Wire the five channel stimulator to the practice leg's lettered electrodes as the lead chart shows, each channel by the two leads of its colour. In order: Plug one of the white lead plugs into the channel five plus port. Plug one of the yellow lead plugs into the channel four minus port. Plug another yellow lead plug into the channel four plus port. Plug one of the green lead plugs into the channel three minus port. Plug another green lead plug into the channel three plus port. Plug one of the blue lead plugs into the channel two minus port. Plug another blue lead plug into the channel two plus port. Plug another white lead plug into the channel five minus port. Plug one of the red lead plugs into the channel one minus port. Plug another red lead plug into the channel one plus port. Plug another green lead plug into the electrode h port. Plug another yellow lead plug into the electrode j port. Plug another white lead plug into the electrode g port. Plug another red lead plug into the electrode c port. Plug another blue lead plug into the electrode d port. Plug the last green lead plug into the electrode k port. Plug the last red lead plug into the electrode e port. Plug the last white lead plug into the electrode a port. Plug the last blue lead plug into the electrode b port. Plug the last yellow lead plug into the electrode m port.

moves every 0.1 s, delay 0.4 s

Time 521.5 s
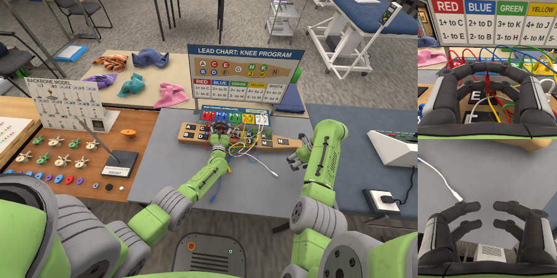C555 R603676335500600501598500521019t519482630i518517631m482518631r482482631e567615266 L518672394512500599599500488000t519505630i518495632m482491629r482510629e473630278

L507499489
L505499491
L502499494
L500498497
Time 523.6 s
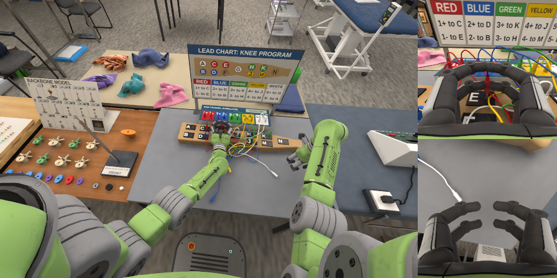C555 R603676335500600501598500521019t519482630i518517631m482518631r482482631e567615266 L518671394512500599599500488000t519505630i518495632m482491629r482510629e474630278

L510499496
L506499497
L501499498
L493497501
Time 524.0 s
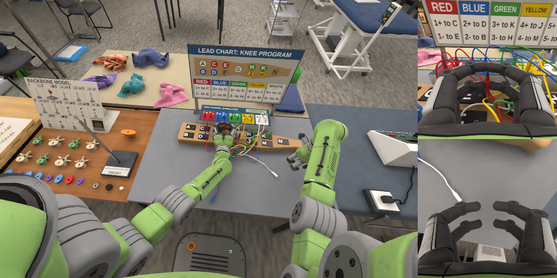C555 R603676335500600501598500521019t519482630i518517631m482518631r482482631e567615266 L523672393512500599599500488000t519505630i518495632m482491629r482510629e476630279

L486497503
L483498504
L483498504
L489498502
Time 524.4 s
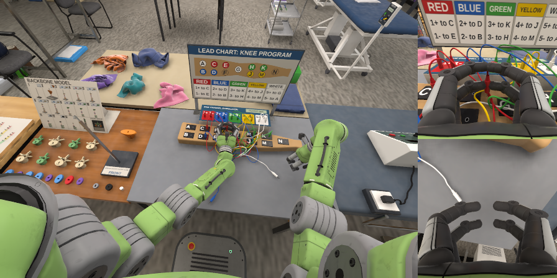C555 R603676335500600501598500521019t519482630i518517631m482518631r482482631e567615266 L525672392512500599599500488000t519505630i518495632m482491629r482510629e477629279

hold
hold
hold
hold
